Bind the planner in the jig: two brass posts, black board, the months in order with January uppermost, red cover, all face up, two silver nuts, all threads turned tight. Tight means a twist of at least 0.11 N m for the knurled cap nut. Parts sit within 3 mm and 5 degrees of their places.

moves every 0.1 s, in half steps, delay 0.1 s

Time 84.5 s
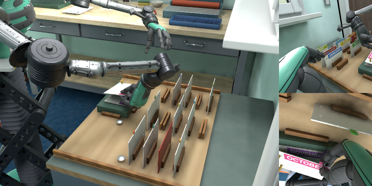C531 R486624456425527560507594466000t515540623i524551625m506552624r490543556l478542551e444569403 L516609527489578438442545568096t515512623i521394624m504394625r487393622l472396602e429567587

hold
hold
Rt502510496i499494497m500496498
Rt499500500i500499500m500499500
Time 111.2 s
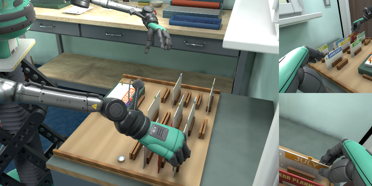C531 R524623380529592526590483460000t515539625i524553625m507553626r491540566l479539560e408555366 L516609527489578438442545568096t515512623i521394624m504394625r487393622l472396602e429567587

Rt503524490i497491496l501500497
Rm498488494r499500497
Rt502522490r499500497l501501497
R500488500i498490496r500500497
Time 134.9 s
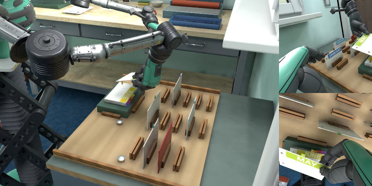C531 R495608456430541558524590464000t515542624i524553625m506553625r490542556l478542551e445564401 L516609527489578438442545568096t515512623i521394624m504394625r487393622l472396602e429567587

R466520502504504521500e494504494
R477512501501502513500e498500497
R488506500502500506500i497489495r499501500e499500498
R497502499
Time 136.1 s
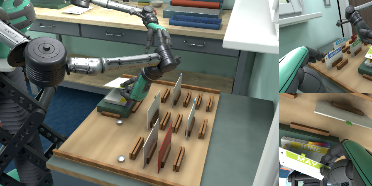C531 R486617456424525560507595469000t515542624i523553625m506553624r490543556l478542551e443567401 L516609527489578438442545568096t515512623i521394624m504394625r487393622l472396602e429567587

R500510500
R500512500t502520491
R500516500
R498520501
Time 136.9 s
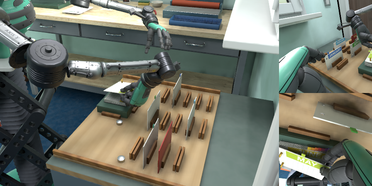C531 R486622456424525561507595470000t514542624i523553625m506553624r490543556l478542551e443569402 L516609527489578438442545568096t515512623i521394624m504394625r487393622l472396602e429567587

R500498500t501515494i499491496m500493496
Rt500505498i500497499m500497499
Rt500499500i500501500m500501500
Rt500499500i500502500
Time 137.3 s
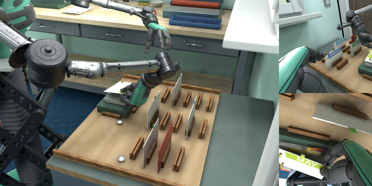C531 R486622456424525561507595470000t514541624i524553625m506553625r490543556l478542551e443569402 L516609527489578438442545568096t515512623i521394624m504394625r487393622l472396602e429567587

Rt500499500i500502500m500502500
Rt500498500i500502500m500502500
Rt500495500i499505500m500506500r500499501l500499501
Rt501495500i500505500r500500503
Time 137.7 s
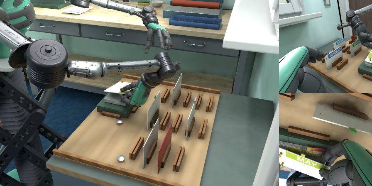C531 R486622456424525561507595470002t514538624i524555625m506556625r490543556l478542551e443569402 L516609527489578438442545568096t515512623i521394624m504394625r487393622l472396602e429567587

Rt501496500i500504500r500499504l500499504
Rt501497500r501497505
Rr500497504l501499506
R498496501499500498500r500498504l501500503
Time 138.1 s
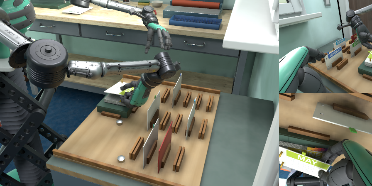C531 R486622456424525561507595470012t515533624i523561625m506561625r490541560l478540554e443569402 L516609527489578438442545568096t515512623i521394624m504394625r487393622l472396602e429567587

R497494499498500497500r500500502l500500502
R496494498498500497500r500500502l500500502
R497494495500500496500
R490494485497500492500r500501502
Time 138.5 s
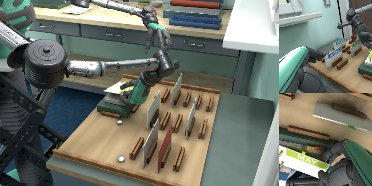C531 R486621456425527560509595469013t515532624i523561625m506561625r490539564l478540558e443569401 L516609527489578438442545568096t515512623i521394624m504394625r487393622l472396602e429567587

R484496470495500489500l501499501
R484494463496500486500
R485490465496498486500
R491476475493498478500
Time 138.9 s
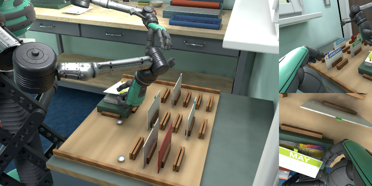C531 R484620451428535560516593466013t515532624i523561625m506561625r490540566l479539560e438568393 L516609527489578438442545568096t515512623i521394624m504394625r487393622l472396602e429567587

R500460488492496465500
R504448495488494455500
R506448494488494451500
R513458487487492449500
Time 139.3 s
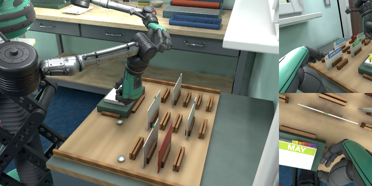C531 R483613447437555554539583461013t515532624i523561625m506561625r490540566l479539560e432563383 L516609527488578438442545568096t515512623i521394624m504394625r487393622l472396602e429567587

R523474481487492449500
R533488474489494448500e470476467
R537498469490494450500
R541502467487494449500
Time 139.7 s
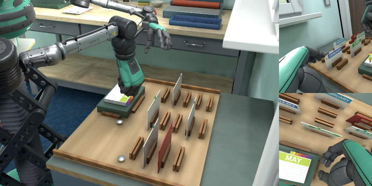C531 R489608443461581545569557456013t515532624i523561625m506561625r490540566l479539560e425557375 L516609527488578438442546568096t515512623i521394624m504394625r487393622l472396602e429567587

R541502467487494449500
R539504468487494449500
R539506468489494448500
R536512470488494451500
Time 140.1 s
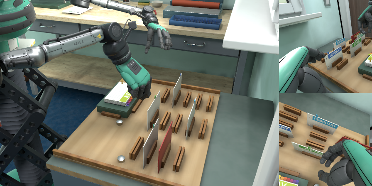C531 R499609435493594534587523456013t515532624i523561625m506561625r490540566l479539560e418555370 L516609527489578438442545568096t515512623i521394624m504394625r487393622l472396602e429567587

R532520475488494455500
R521526484492496465500
R512528493496498474500
R507520496498500485500
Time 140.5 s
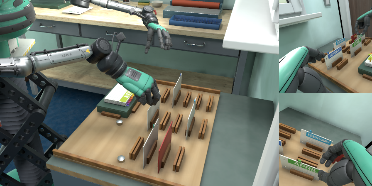C531 R507613429522594527591490460014t515532624i523561625m506561625r490540566l479539560e412556367 L516609527489578438442545568096t515512623i521394624m504394625r487393622l472396602e429567587

R503510498498500494500
hold
hold
hold
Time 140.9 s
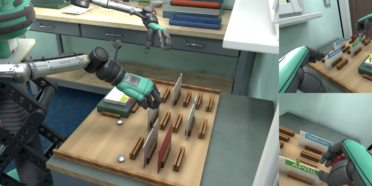C531 R508615429529592526590483460014t515532624i523561625m506561625r490540566l479539560e412557367 L516609527489578438442545568096t515512623i521394624m504394625r487393622l472396602e429567587

R497516499
R497530499
R497534499
R500528500
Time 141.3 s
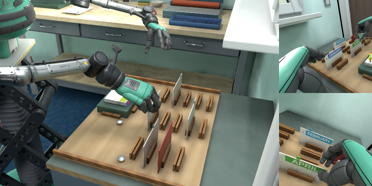C531 R508620429528592525590483460014t515532624i523561625m506561625r490540566l479539560e412558368 L516609527489578438442545568096t515512623i521394624m504394625r487393622l472396602e429567587

R500516500
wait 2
Rt500501500i500498500m500498500
Rt500504500i500496500m500496500
hold
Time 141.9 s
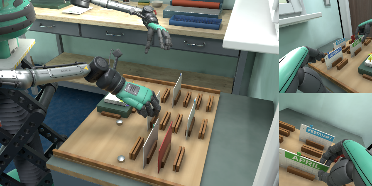C531 R508623429528592526590483460013t515532624i523560625m506561625r490540566l479539560e412560368 L516609527489578438442545568096t515512623i521394624m504394625r487393622l472396602e429567587

Ri500496500m500496500
Rt500503500i500496500m500496500
Ri500496500m500496500
Rt500503500i500496500m500496500
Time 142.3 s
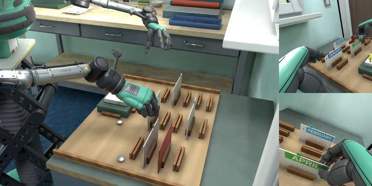C531 R508622429528592526590483460004t515536624i524555625m506555625r490540566l479539560e412560368 L516609527489578438442545568096t515512623i521394624m504394625r487393622l472396602e429567587

Rt500503500i500496500m500496500
Rt500503499i500499499m500499499
Rt501511496i499496498m500496497r500500498l500501498
Rt502519492i498492496m499492495r500500497l500500497
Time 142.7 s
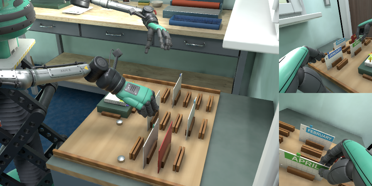C531 R508622429528592526590483460000t515538624i524552625m506552625r490540566l479539560e412560368 L516609527489578438442545568096t515512623i521394624m504394625r487393622l472396602e429567587

Rt502520491i497490496m499491495r500500497l501500497
Rm499490495r500500497l501500497
Rt502519492r500500497
R498496501r500500497l500500498
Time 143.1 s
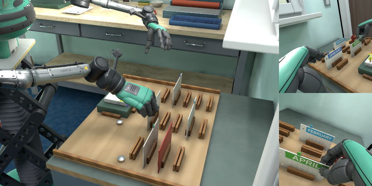C531 R508623429528592526590483460000t515541623i523552625m506552624r490540563l479539556e412560368 L516609527489578438442545568096t515512623i521394624m504394625r487393622l472396602e429567587

R500480500r500500497l500500498
R500460500501500502500
R500444500500500504500r500501497l500501498
R500432500502500506500e502468492
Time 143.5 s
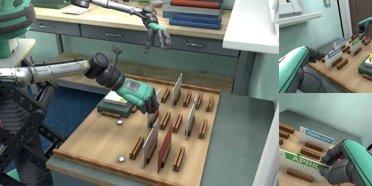C531 R508618429528592526590484460000t515540623i523552625m506552624r490540559l479539554e412558368 L516609527489578438442545568096t515512623i521394624m504394625r487393622l472396602e429567587

R501414502506500513500
R499406503508500521500r499501499l500501499
R491438515510502534500
R484480527512504545500
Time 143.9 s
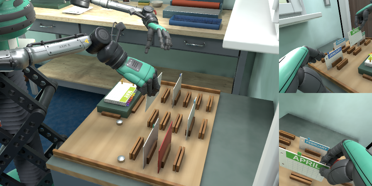C531 R507601429519594529591494459000t515540623i523552625m506552624r490541557l479541552e412552366 L516609527489578438442545568096t515512623i521394624m504394625r487393622l472396602e429567587

R481504533512504549500i498490495r500502499l500501499
R481510533510506550500
R481512533510506550500
R478514533510506550500
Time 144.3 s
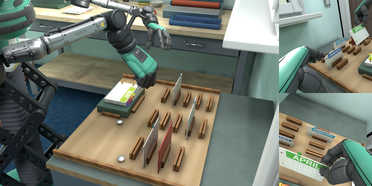C531 R502599436488592537586529457000t515540623i523552625m506552624r490543556l478542551e422554372 L516609527489578438442545568096t515512623i521394624m504394625r487393622l472396602e429567587

R480516532512506549500
R480518532512506549500e542510540
R480520532510506550500
R479522530510506550500
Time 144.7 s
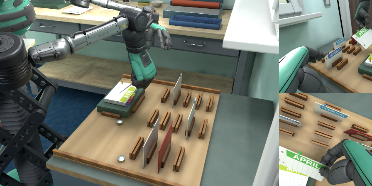C531 R497602443457577547566562458000t515540623i523552625m506552624r490543556l478542551e432557380 L516609527489578438442545568096t515512623i521394624m504394625r487393622l472396602e429567587

R479528530510506550500
R479528530509506549500
R480528529509506544500
R480528524508506540500
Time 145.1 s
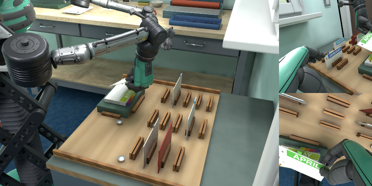C531 R491607451435552555536585462000t515540623i523552625m506552624r490543556l478542551e439561390 L516609527489578438442545568096t515512623i521394624m504394625r487393622l472396602e429567587

R482524521507504533500
R486518516506504525500
R490512511503502517500
R494508506502502511500
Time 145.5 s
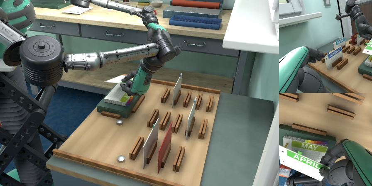C531 R487611456426531560512594467000t515540623i523552625m506552624r490543556l478542551e443566398 L516609527489578438442545568096t515512623i521394624m504394625r487393622l472396602e429567587

R498502504502500506500
hold
R500500500500500500500
hold
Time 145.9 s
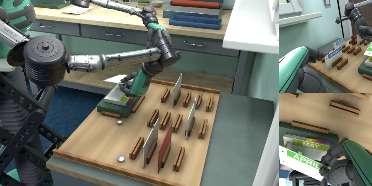C531 R487612457425526560507594468000t515540623i523552625m506552624r490543556l478542551e444566400 L516609527489578438442545568096t515512623i521394624m504394625r487393622l472396602e429567587

hold
hold
R500506500503500498500
R499514498507498496500
R499516498507496496500
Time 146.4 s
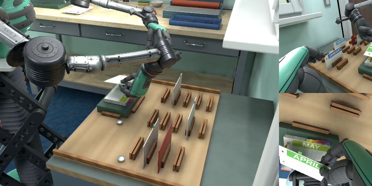C531 R487614457425526561508595469000t515540623i523552625m506552624r490543556l478542551e443567400 L516609527489578438442545568096t515512623i521394624m504394625r487393622l472396602e429567587

R499514498507498496500
R498512501
R498512501t501518492i498490496
R500510500
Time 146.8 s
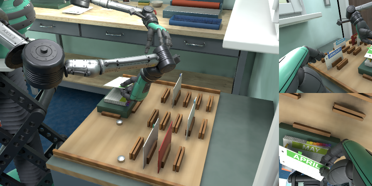C531 R486617456425525561511596473000t515540623i523552625m506552624r490543556l478542551e442568400 L516609527489578438442545568096t515512623i521394624m504394625r487393622l472396602e429567587

R500512500
R500518500
R497522499
R497514499
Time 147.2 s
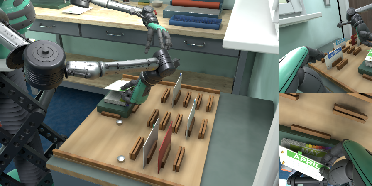C531 R487620456425525561510596473000t515540623i523552625m506552624r490543556l478542551e442569401 L516609527489578438442545568096t515512623i521394624m504394625r487393622l472396602e429567587

R500504500
hold
hold
Rt501514495i499492497m500493497
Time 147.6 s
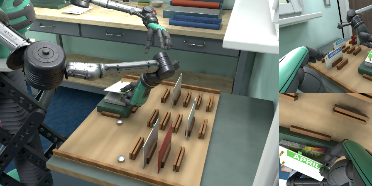C531 R486621456425525561510596473000t515540623i523552625m506552624r490543556l478542551e442570401 L516609527489578438442545568096t515512623i521394624m504394625r487393622l472396602e429567587

Rt500505498i500497499m500498499
Rt500499500i500501500m500501500
Rt500499500
Rt500499500i500502500m500502500
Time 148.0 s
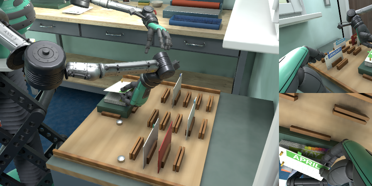C531 R486621456425525561511596473000t515538624i523553625m506553625r490543556l478542551e442570401 L516609527489578438442545568096t515512623i521394624m504394625r487393622l472396602e429567587

Rt500498500i500502500m500502500
Rt500495500i500506500m500507500r500499501l500499501
Rr500500503
Ri500504500r500499504l501498505
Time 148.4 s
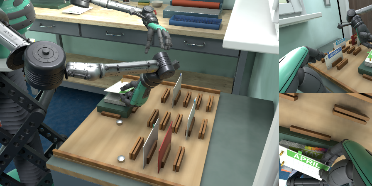C531 R486621456425525561510596473008t515535624i523558625m506558625r490542557l478541551e442570401 L516609527489578438442545568096t515512623i521394624m504394625r487393622l472396602e429567587

Rt500498501m500503501r500497504l501499503
Ri501501500r500498505l501499505
R497496499r500500504l500499504
R497494499498500497500m501502500r500500504l500499504
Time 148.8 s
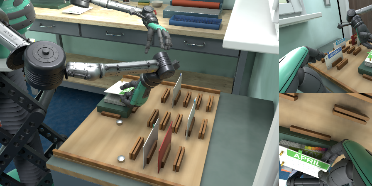C531 R486621456425525561511596473014t515532624i524561625m506561625r490540562l479540556e442570401 L516609527489578438442545568096t515512623i521394624m504394625r487393622l472396602e429567587

R497492499m501501500l500500502
R495492496500500496500
R488492484497500492500m500499500r500500501
R482496471497500488500e477488453
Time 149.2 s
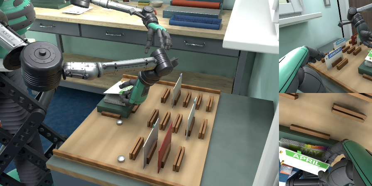C531 R485620456426529560514595472014t515532625i524561625m507562625r490540565l478539559e441569399 L516609527489578438442545568096t515512623i521394624m504394625r487393622l472396602e429567587

R482494464496498486500
R485490465496498486500
R492476476492498476500
R500460488490498466500
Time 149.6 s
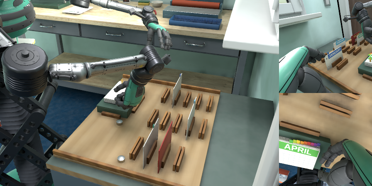C531 R482619448429539558524592468014t515532625i524561625m507561625r490540566l478539559e436567389 L516609527489578438442545568096t515512623i521394624m504394625r487393622l472396602e429567587

R504448491488496455500
R505446485488494451500
R512458459487494449500
R520476431487496449500
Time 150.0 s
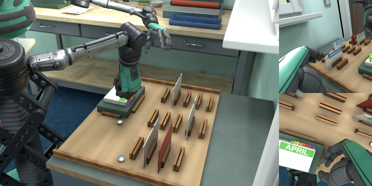C531 R484609445445566551554575462014t515532625i524561625m507561625r490540566l478539559e429560379 L516609527489578438442546568096t515512623i521394624m504394625r487393622l472396602e429567587

R529490406488496451500
R533498392488494451500
R535502386488494451500
R535504386487496449500
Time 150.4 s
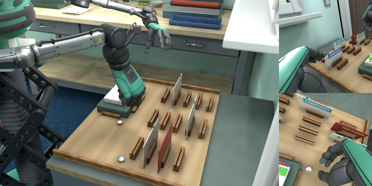C531 R491608423473587542579545458014t515532625i524561625m507561625r490540566l478539559e414553367 L516609527488578438442545568096t515512623i521394624m504394625r487393622l472396602e429567587

R533504387485496450500
R533506387486496452500
R531512395488496451500
R529520411489496453500
